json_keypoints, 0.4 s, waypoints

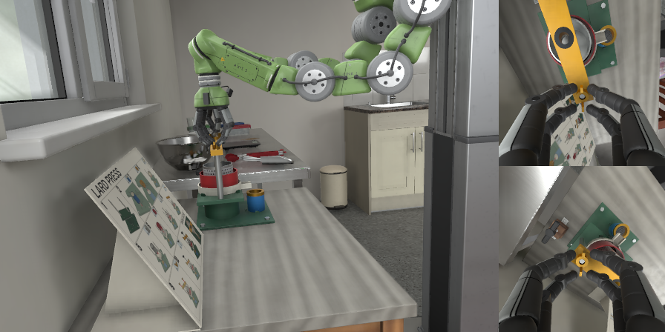R 624 -104 258, 0 0 -100, -76 65 0, 20, tips 18 -16 146, 18 20 147, -18 15 146, -18 -15 146. L 598 78 255, 0 0 -100, -99 17 0, 14, tips 18 15 147, 18 -15 146, -18 -15 146, -18 15 146. Base. Camera 445 1137 399, 6 -98 -21, -100 -4 -7
{"right": {"points": [623.8, -104.5, 378.2, 638.8, -117.3, 258.2, 608.6, -91.4, 258.2], "thumb": [18.4, -15.8, 146.3], "index": [18.4, 20.0, 146.5], "middle": [-18.4, 14.6, 146.2], "ring": [-18.4, -15.0, 145.9]}, "left": {"points": [598.2, 78.0, 374.8, 581.4, 80.8, 254.8, 614.7, 75.1, 254.8], "thumb": [18.0, 15.2, 146.6], "index": [18.4, -14.6, 146.2], "middle": [-18.4, -15.2, 146.2], "ring": [-18.4, 15.1, 146.2]}, "base": [0.0, 0.0, 0.000]}

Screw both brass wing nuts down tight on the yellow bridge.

{"right": {"points": [623.1, -104.8, 374.2, 632.9, -113.1, 254.2, 613.3, -96.3, 254.3], "thumb": [18.4, -8.3, 146.7], "index": [18.4, 12.6, 146.6], "middle": [-18.4, 6.9, 146.8], "ring": [-18.4, -8.1, 146.7]}, "left": {"points": [598.0, 78.1, 374.2, 588.1, 79.6, 254.2, 608.0, 76.2, 254.2], "thumb": [18.0, 6.9, 146.6], "index": [18.4, -8.2, 146.2], "middle": [-18.4, -8.8, 146.3], "ring": [-18.4, 8.7, 146.2]}, "base": [0.2, 0.0, 0.000]}
